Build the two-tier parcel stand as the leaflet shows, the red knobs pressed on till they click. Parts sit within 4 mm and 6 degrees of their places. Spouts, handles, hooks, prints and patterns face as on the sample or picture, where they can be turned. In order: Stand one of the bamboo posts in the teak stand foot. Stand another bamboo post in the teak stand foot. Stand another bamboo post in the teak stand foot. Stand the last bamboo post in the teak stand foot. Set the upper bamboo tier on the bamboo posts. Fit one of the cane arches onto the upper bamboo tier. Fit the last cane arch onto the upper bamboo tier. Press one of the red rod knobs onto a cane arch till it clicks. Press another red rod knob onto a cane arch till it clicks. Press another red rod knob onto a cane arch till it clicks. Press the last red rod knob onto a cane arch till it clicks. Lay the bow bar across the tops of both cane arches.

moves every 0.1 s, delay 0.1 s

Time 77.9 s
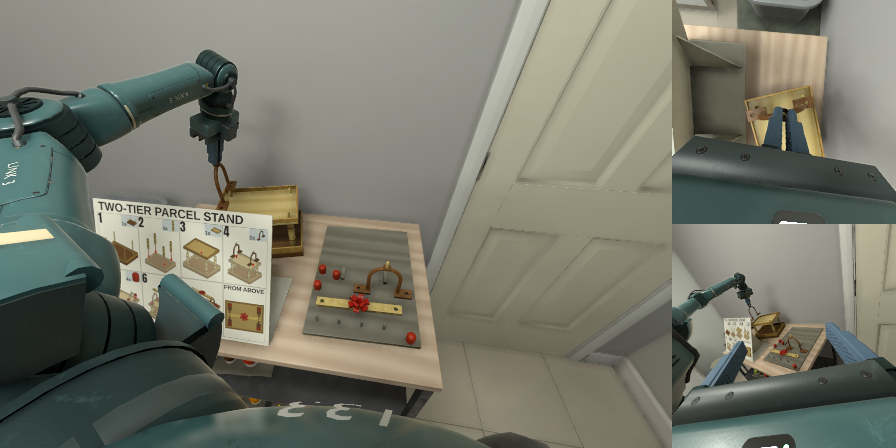C540 R592551266451507587587512548110e585607186 L421575402465593511531500595007e409531328 E534540

L501500500
hold
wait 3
L496503501
L492506502
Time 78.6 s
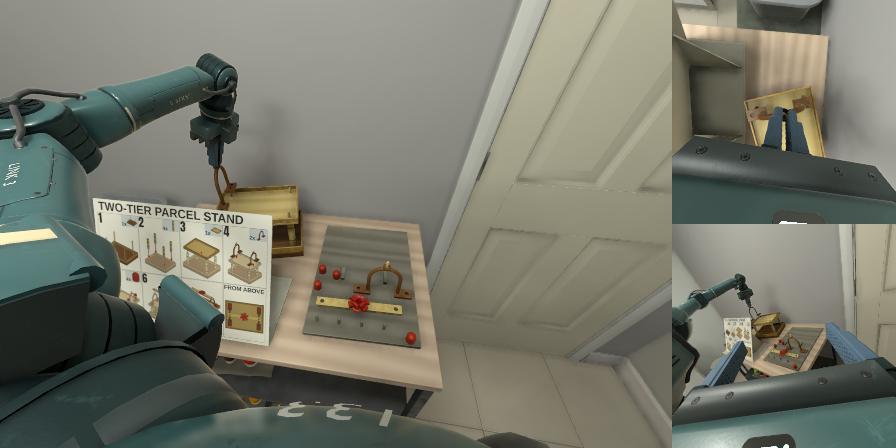C540 R592551266451507587587512548110e585607186 L421575402465593511531500595007e409531328 E534540

L492508502500499500500
L495508502
L498508501
L499508500
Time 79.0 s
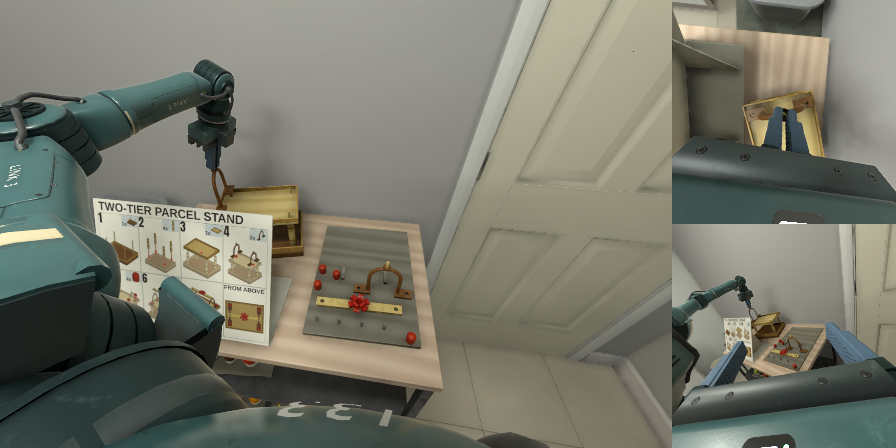C540 R592551266451507587587512548110e585607186 L418579403465593511530500595007e409532328 E534540

L500508500
L500509500
L500510500
L500509500
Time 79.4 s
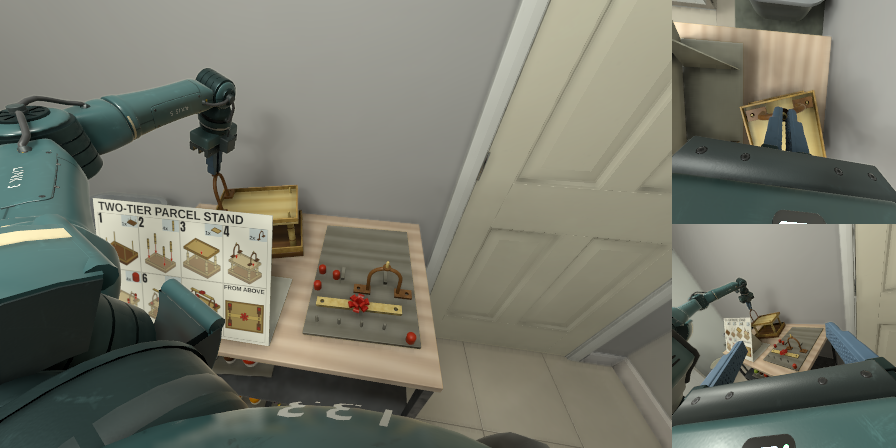C540 R592551266451507587587512548110e585607186 L418582403465593511530500595007e409533328 E534540

hold
L500501500
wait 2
L500501500500500500513
hold
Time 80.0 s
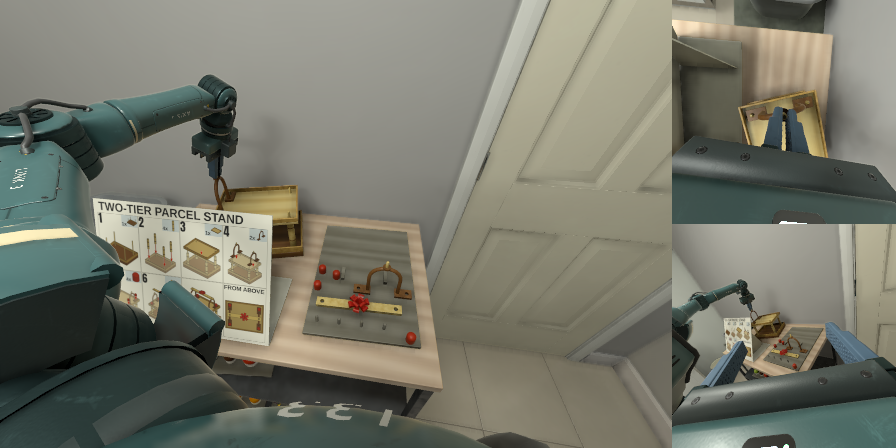C540 R592551266451507587587512548110e585607186 L418585403465593511530500595007e408533328 E534540

hold
hold
L502495499
L505488498
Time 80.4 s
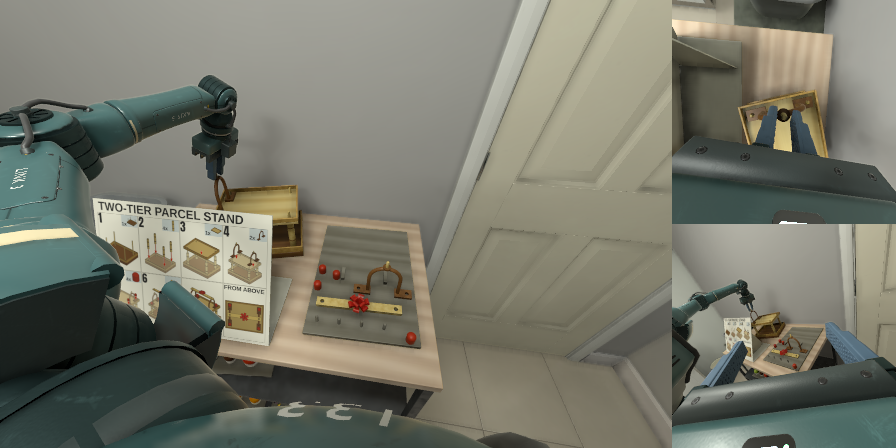C540 R592551266451507587587512548110e585607186 L418585403465593511530500595020e408533328 E534540

L511482496500501500515e502492501
L520478492500502501500
L522482491500506501500
L517493493500513500500
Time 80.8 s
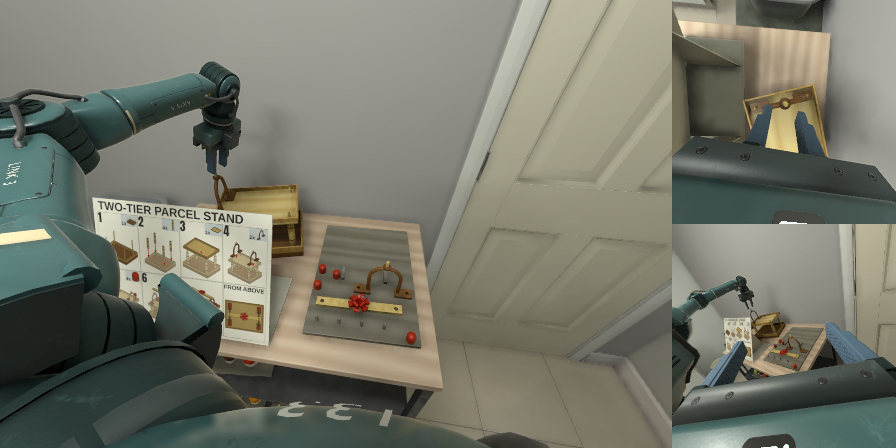C540 R592550266451507587587512548110e585607186 L423577401465593512532500595035e409530328 E534540

L515502493500517499500
L520505492500519500500
L524506490500519500500
L524507489500519500500
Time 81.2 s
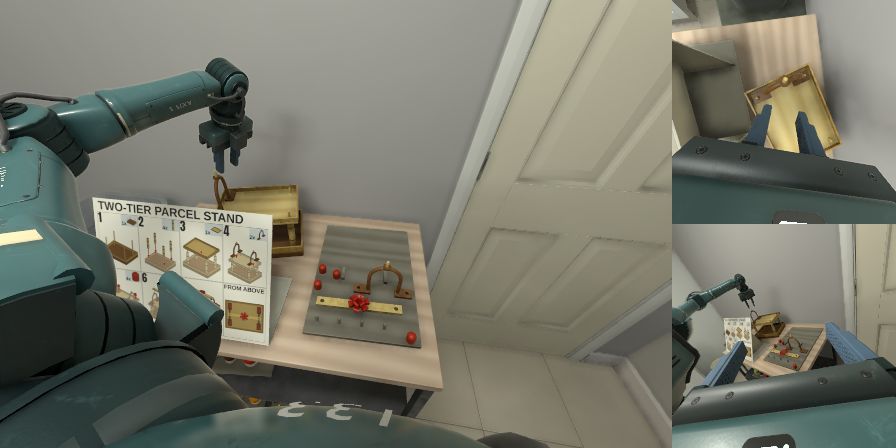C540 R592550266451507587587512548110e586607186 L431576398468593520554500584035e406531326 E534540

L524507489500519500500
L524507490500518500500
L524507489500518500500
L525507489500519499500
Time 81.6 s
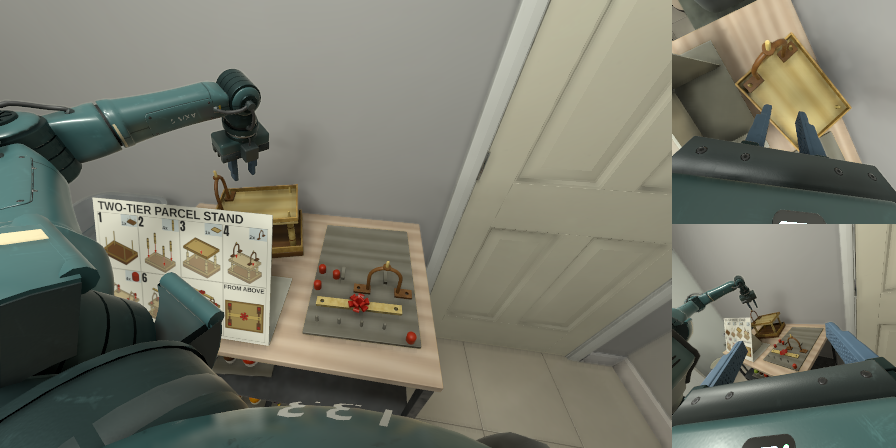C540 R592550266451507587587512548110e585607186 L442579393475593528575500566035e404533324 E534540

L525507489500519499500
L524507489500518500500
L525506488500518500500
L525506488499519500500
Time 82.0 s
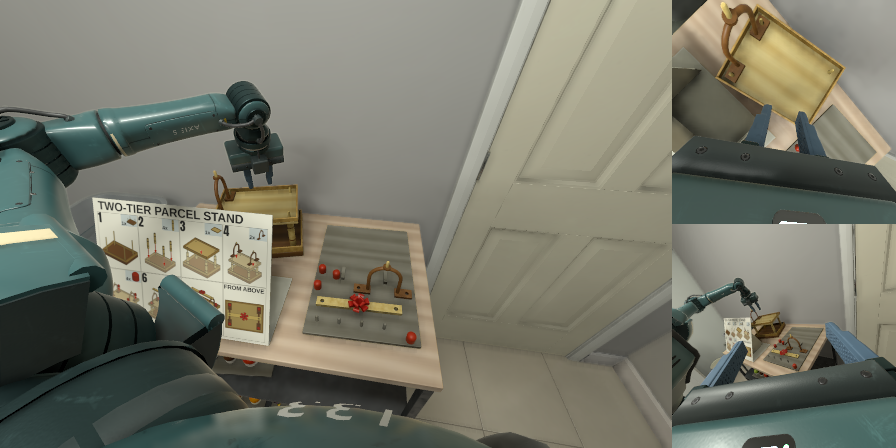C540 R592550266451507587587512548110e585607186 L453582388484592535591500541035e403534323 E534540

L524507488499519500500
L525507488500519500500e502497501
L525506488500519500500
L525506488500519500500
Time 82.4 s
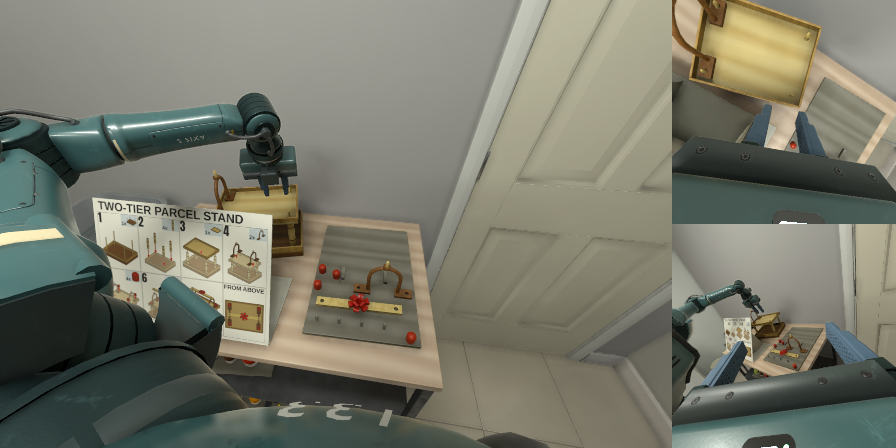C540 R592550266451507587587512548110e585607186 L464585383495593537599501513035e403534324 E534540

L525507488500518500500
L525507488500518500500
L519505490500514499500
L509502496500507499500
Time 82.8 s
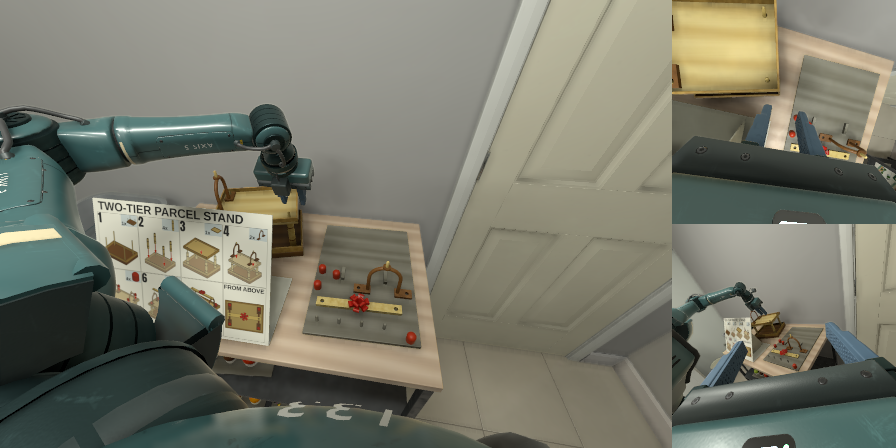C540 R592550266451507587587512548110e585607186 L475588378505593537599501484035e405533325 E534540

hold
L500500500
hold
L505502497500504500500
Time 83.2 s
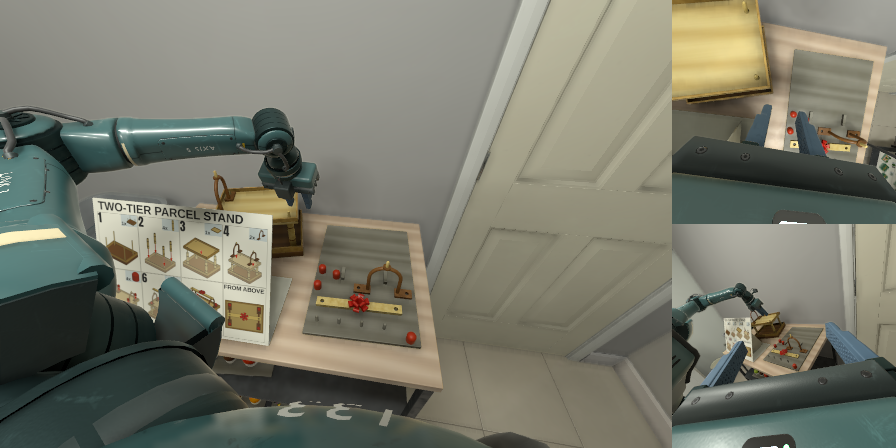C540 R592550266451507587587512548110e585607186 L478589377508593537598500478035e405534325 E534540

L516504492500512500500
L523506488500517500500
L525506487500519500500
L525507487500519500500
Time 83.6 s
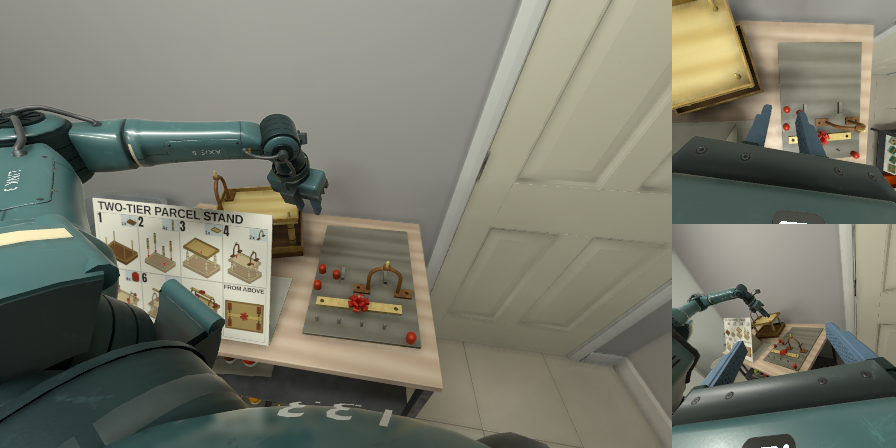C540 R592550266451507587587512548110e585607186 L485591373515593535592500460035e407533327 E534540

L525507487500519500500e512496508
L524506487500519500500e513495508
L524506486500518500500
L524507486500518500500
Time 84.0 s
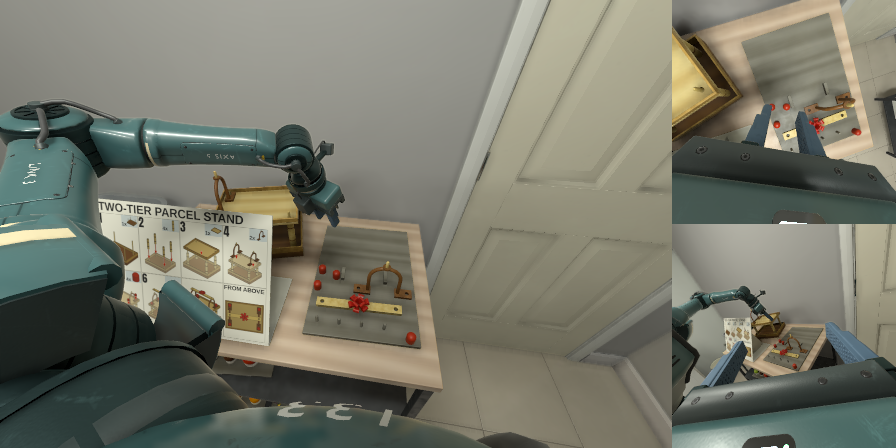C540 R592551266451507587587512548110e585607186 L496594367524593529576501435035e411532330 E534540

L525507487499519500500
L525506487499519500500
L524506486500519500500
L523506486500518500500
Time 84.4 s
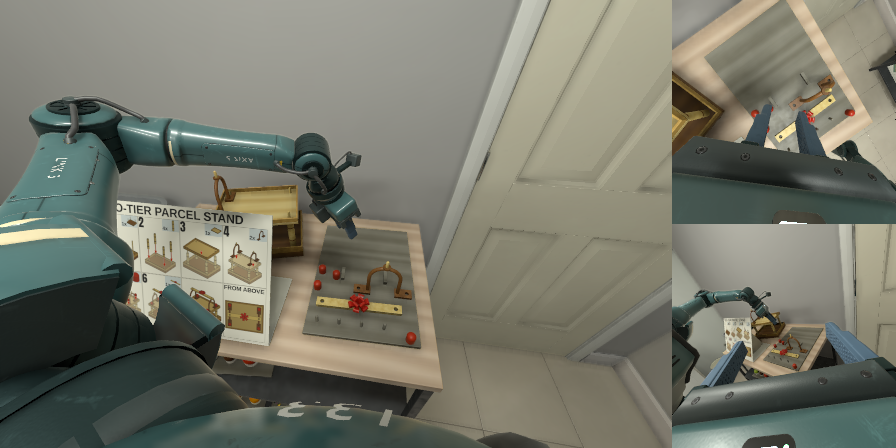C540 R592551266451507587587512548110e585607186 L507597361531593520554501416035e418532334 E534540

L523506486500518500500
L523506487500519500500e518497508
L520506488500519500500
L517507490500516500500
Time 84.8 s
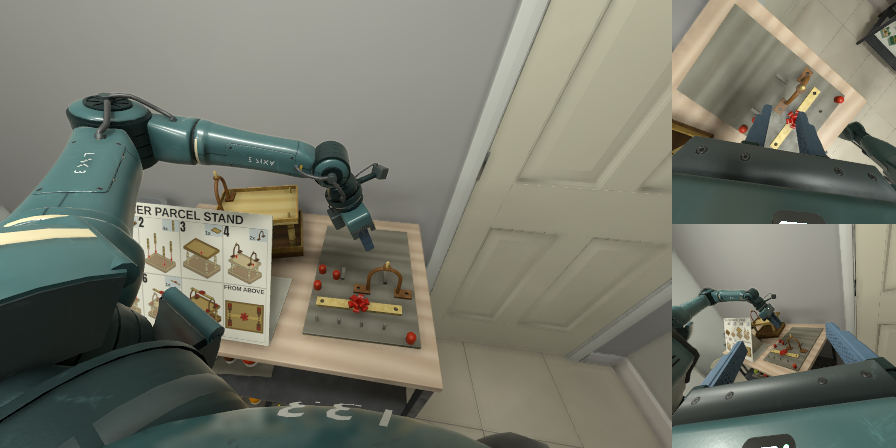C540 R592551266452507587587512548110e585607186 L517600355535593511528501404035e425532338 E534540

L516509491499512500500
L515511494500507500500
L512514497
L507512499
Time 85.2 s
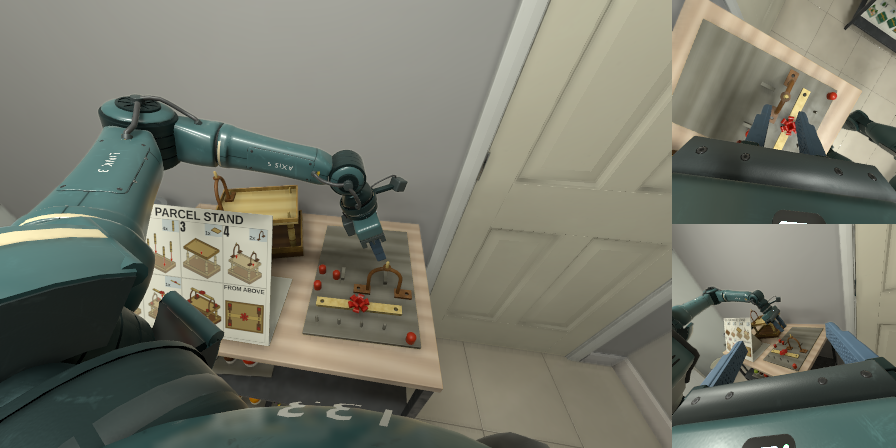C540 R592551266452507587587512548110e585607186 L524604352536593505512501401035e432533340 E534540

L503506500
hold
hold
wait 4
L502505500
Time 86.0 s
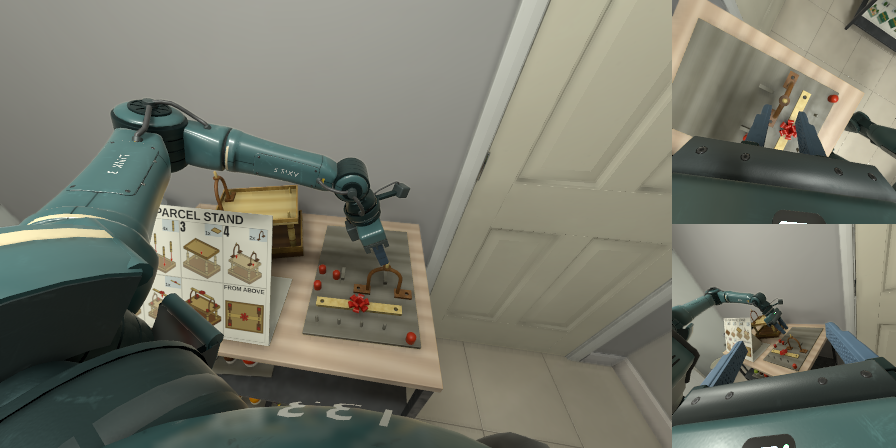C540 R592551266451507587587512548110e585607186 L526607352536593505513501401035e435534341 E534540

L504511500499500500500
L507519501
L509523501
L508521501
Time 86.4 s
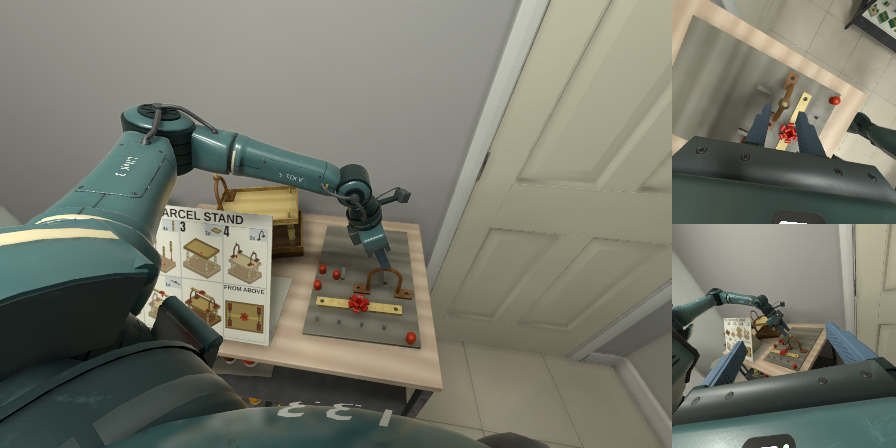C540 R592551266451507587587512548110e585607186 L527611352536593504513500401035e437536342 E534540

L507516501e511503501
L505512501
L503508500
L502505500
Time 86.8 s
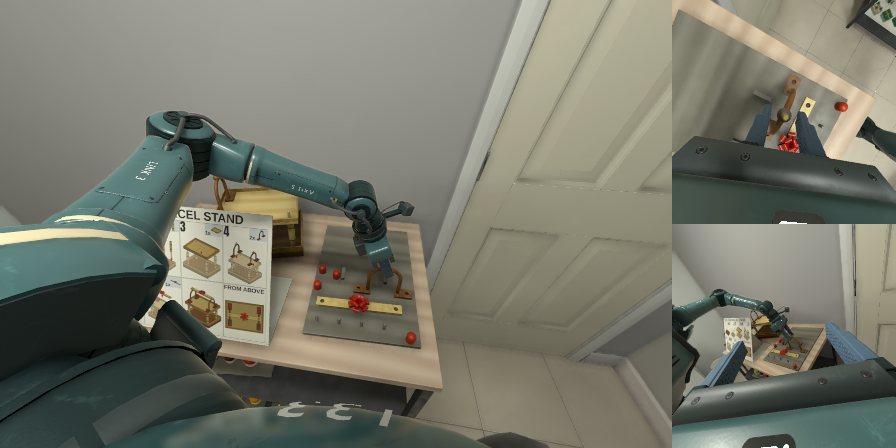C540 R592550266451507587587512548110e585607186 L530619353536593505513500401035e442539343 E534540

hold
L500500500
L500499500500500500465
hold
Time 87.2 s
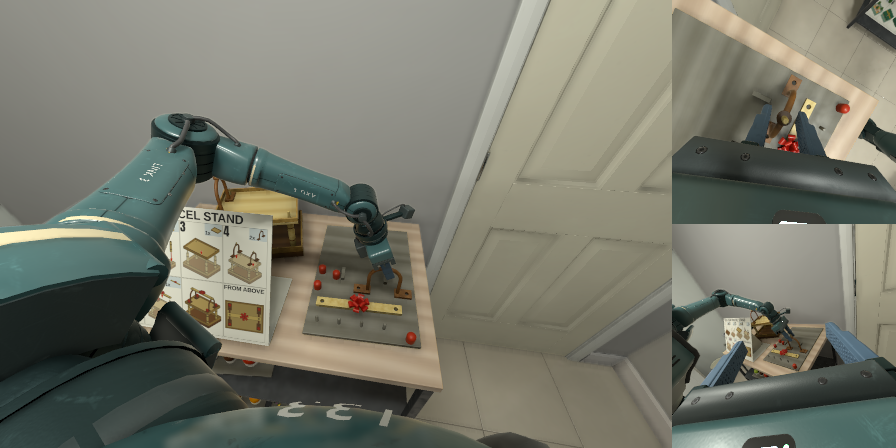C540 R592550266451507587587512548110e585607186 L531620353536593505513500401035e443539343 E534540

L500500500
hold
hold
hold
